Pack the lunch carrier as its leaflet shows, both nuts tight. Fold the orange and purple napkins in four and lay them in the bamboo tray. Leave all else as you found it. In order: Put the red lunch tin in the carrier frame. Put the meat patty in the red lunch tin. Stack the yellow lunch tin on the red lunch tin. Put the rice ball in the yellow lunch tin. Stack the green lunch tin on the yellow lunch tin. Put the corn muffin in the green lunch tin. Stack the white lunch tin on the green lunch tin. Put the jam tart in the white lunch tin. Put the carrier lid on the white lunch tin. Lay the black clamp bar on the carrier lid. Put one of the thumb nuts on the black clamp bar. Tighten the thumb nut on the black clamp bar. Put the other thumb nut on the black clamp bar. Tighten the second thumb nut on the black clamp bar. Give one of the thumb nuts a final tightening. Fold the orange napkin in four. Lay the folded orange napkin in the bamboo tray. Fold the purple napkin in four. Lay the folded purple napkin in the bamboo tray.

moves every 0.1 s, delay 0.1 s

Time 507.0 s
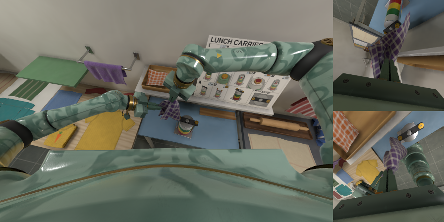C561 R506607323477597507581523446002e590545310 L493621323583554517479501598002e388580273

R500501499 L493492502500505509500
L494491502499504508500
R500500499 L495490501498503508500
R500501499 L495490501499503508500
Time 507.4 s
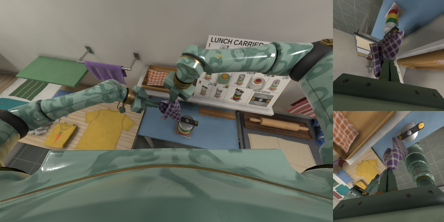C561 R506607323477597507581523446002e590545310 L490618324577563511486500599002e387574279

L494490501499503508500
R501501499 L494490501499503508500
L494490502499503508500
L495490502499503507500
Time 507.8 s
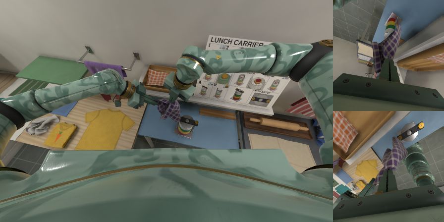C561 R507608322477597507581523446002e590546309 L487613325567574507490500600002e388569283

R500500499 L496492501499502506500
L496495500500502504500
L497497500500501502500
R501500499
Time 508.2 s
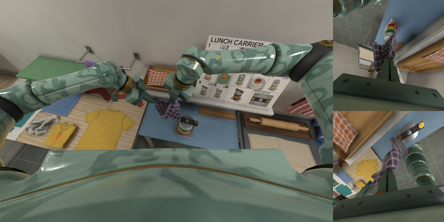C561 R506608322477597507581523446002e590546309 L485610325562579504494500600002e388564287

Re501497500 L500499500
hold
hold
hold
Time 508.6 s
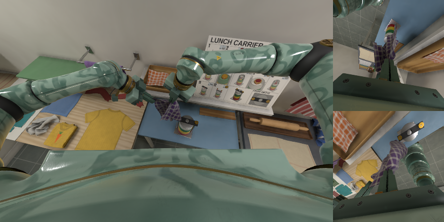C561 R506608322477597507581523446002e590545309 L486610325561579504493500600002e389564287

hold
hold
hold
hold
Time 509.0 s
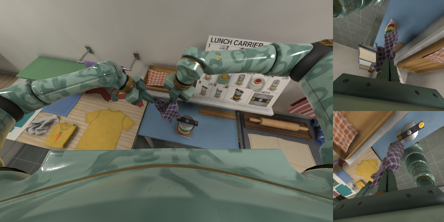C561 R506608322477597507581523446002e590545309 L486610325561579504493500600002e389564287

hold
hold
hold
hold
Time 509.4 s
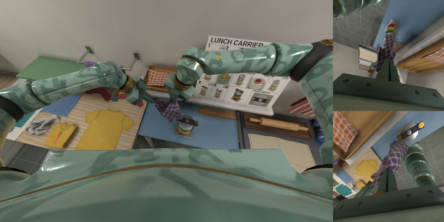C561 R506608322477597507581523446002e590545309 L486610325561579504493500600002e389564287

hold
hold
hold
hold
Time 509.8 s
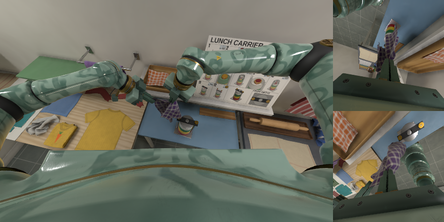C561 R506608322477597507581523446002e590545309 L486610325561579504493500600002e389564287

hold
hold
hold
hold
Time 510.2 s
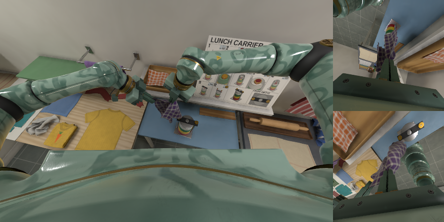C561 R506608322477597507581523446002e590545309 L486610325561579504493500600002e389564287

hold
hold
hold
hold
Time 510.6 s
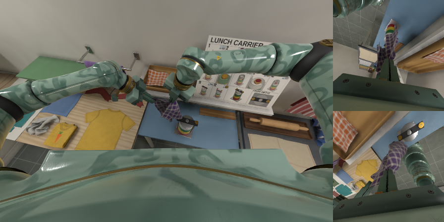C561 R506608322477597507581523446002e590545309 L486610325561579504493500600002e389564287

hold
hold
hold
hold
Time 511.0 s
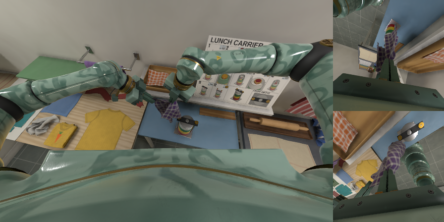C561 R506608322477597507581523446002e590545309 L486610325561579504493500600002e389564287

hold
hold
hold
hold
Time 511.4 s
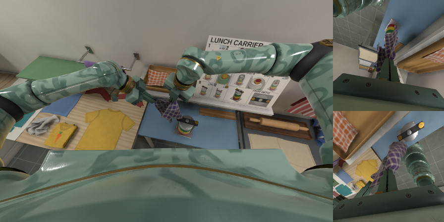C561 R506608322477597507581523446002e590545309 L486610325561579504493500600002e389564287

hold
hold
R500500500500500500524
hold
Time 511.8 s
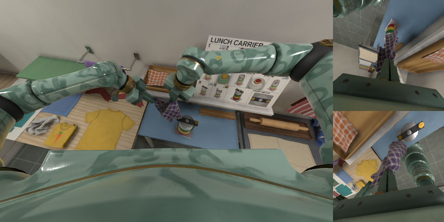C561 R506608322477597507581523446002e590545309 L486610325561579504493500600002e389564287

hold
hold
R501499499
R503500498501498501500 L500498499500498502500
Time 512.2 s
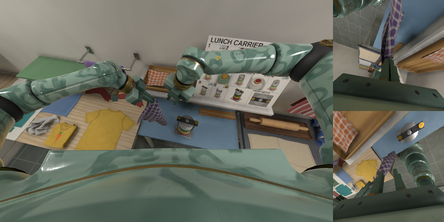C561 R507608322477597507581523446026e590546309 L485610326561579504493500600002e389564287

R506500498501495502500 L499496499500496504500
R510500497501491504500 L500494499499495506500
R513500496502489505500 L499493499498494508500
R513501495503488505500 L499493498498493509500
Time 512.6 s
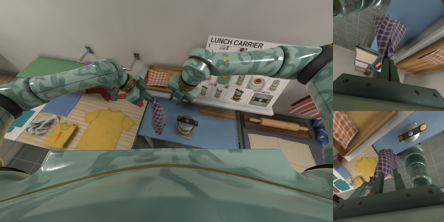C561 R510608321472596507585528455026e595546307 L485608326555583507487501599002e389562289

R512503494503487505500 L499493498499492509500
R509504495503486505500 L498492499499492509500
R506504496504486505500 L498492499498492509500
R505504497505486505500 L498493498498492509500
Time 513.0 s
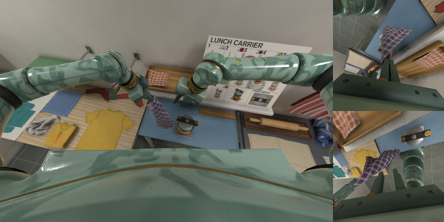C561 R514609320464593505589535472026e604548302 L484605325544589511476500597002e392557294

R505505496505485504500 L499492498498493509500
R504505496506485504500 L499492498498493509500
R504506496506485505500 L498492498499492509500
R504506496505485505500 L498492498499492509500
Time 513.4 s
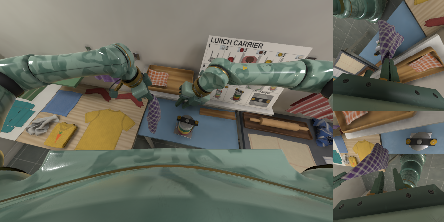C561 R516612318456590503590544499026e609549298 L484602324529595512463499593002e397551299

R505506496505485505500 L499492498498492509500
R505506496505485505500e507499494 L499493498498491507500
R504506496505485504500e506500495 L499495497498490505500
R503505495505485504500e506503494 L499496497498490504500
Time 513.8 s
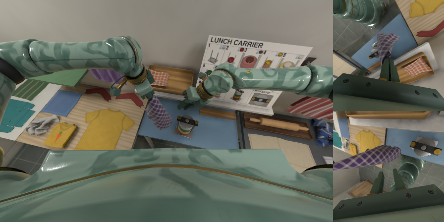C561 R518615316449586499584550523026e612550295 L483598323515598513451496587002e402543304

R504505495505485505500e506501494 L499496498498489504500
R505506495505485505500e505503494 L500496497498488503500
R505506496505485505500e504503495 L500496497498489503500
R504506496505486504500 L500497497498489503500
